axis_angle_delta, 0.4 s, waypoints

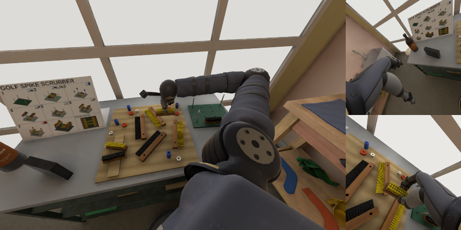R 434 -427 166, 0 1 -100, 70 -72 0, 17, tips 15 30 124, 24 63 125, 6 63 125, -10 43 56, -22 42 51. L 401 303 462, 0 0 -100, -100 0 0, 96, tips 15 12 123, 21 -106 124, 4 -106 125, -13 -107 122, -28 -104 102. Base. Head -52 44. Camera 100 -65 606, 44 -57 -70, -79 -61 0

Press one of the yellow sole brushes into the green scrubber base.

right position: -8.6 -12.2 3.0; rotation: -0.42 0.07 -0.91 0.9; gripper: 0.2; thumb: 0.2 1.7 -0.6; index: -0.1 -0.8 -0.3; middle: 0.0 -0.9 -0.4; ring: 0.0 0.0 0.0; little: 0.0 0.0 0.0
left position: 0.0 0.0 0.0
base: 0.0 0.0 0.0
